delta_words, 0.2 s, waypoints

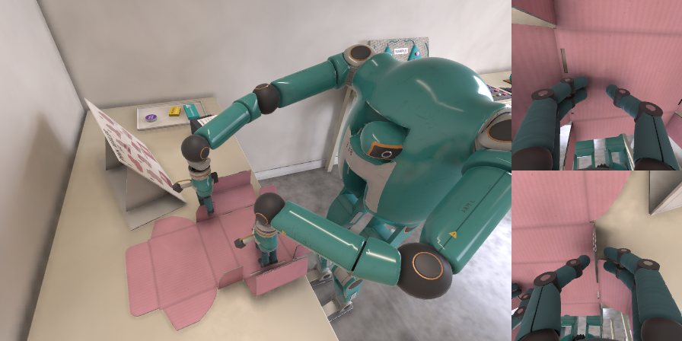R -126 642 548, 5 100 1, -40 1 92, 19, tips 0 -18 145, 12 18 147, -12 17 146. L 47 676 414, -2 99 14, -38 -14 91, 27, tips 0 23 146, 12 -21 146, -12 -22 147. Base. Camera 699, 3 66 75, 100 -4 0

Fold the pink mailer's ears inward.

R left 1 down 2 tipaway 0 open 1t500500500i500500500m500500500 L down 8 tipaway 1 open 5t500501500i500492503m500498500 B500500500
